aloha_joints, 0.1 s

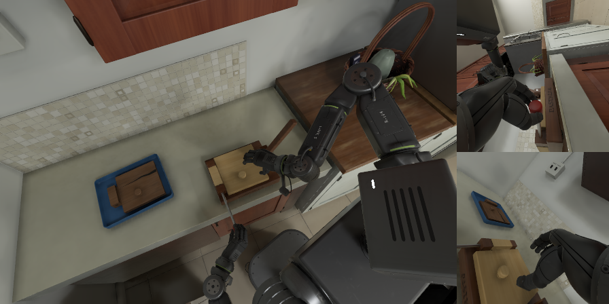R joints 104 29 -116 142 21 -79 107, 414 -4 143, 36 14 -92, 85 37 38, 57, tips 13 4 104, 18 74 105, 4 74 105, -11 74 102, -23 76 92. L joints -43 30 9 126 117 -51 -148, 301 164 3, 78 -44 -43, 26 87 -42, 18, tips 13 -25 104, 17 -55 105, 3 -55 106, -11 -50 102, -23 -52 92. Torso joints 757. Base. Camera 162 234 862, 43 -25 -87, -59 -80 -7
[-0.754, 0.526, 0.160, 2.201, 2.045, -0.889, -2.590, 0.22, 0.013, -0.025, 0.104, 0.017, -0.055, 0.105, 0.003, -0.055, 0.106, -0.011, -0.050, 0.102, -0.023, -0.052, 0.092, 1.811, 0.512, -2.026, 2.484, 0.360, -1.374, 1.868, 0.70, 0.013, 0.004, 0.104, 0.018, 0.074, 0.105, 0.004, 0.074, 0.105, -0.011, 0.074, 0.102, -0.023, 0.076, 0.092, 0.757, 0.000, 0.000, 0.000]

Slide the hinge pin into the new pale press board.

[-0.755, 0.526, 0.160, 2.201, 2.045, -0.888, -2.589, 0.03, 0.017, -0.059, 0.086, 0.017, -0.033, 0.096, 0.004, -0.041, 0.100, -0.011, -0.049, 0.102, -0.023, -0.050, 0.092, 1.812, 0.512, -2.026, 2.485, 0.360, -1.374, 1.869, 0.70, 0.013, 0.004, 0.104, 0.018, 0.073, 0.105, 0.004, 0.074, 0.105, -0.011, 0.073, 0.102, -0.023, 0.076, 0.092, 0.757, 0.000, 0.000, 0.000]
